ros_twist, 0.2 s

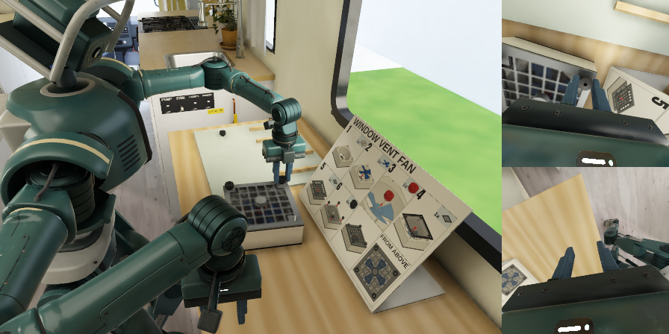R 294 -397 1029, 0 2 -100, -100 2 0, 43. L 508 57 958, 0 0 -100, 100 7 0, 24. Base. Camera 281 -722 1543, 14 81 -56, 99 -17 0

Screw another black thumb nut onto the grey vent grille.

right_twist: {linear: {x: 0.000, y: 0.000, z: 0.000}, angular: {x: 0.00, y: 0.00, z: 0.00}}
right_gripper: {position: 0.043}
left_twist: {linear: {x: 0.000, y: 0.001, z: -0.002}, angular: {x: 0.00, y: 0.00, z: -2.15}}
left_gripper: {position: 0.014}
cmd_vel: {linear: {x: 0.000, y: 0.000}, angular: {z: 0.00}}
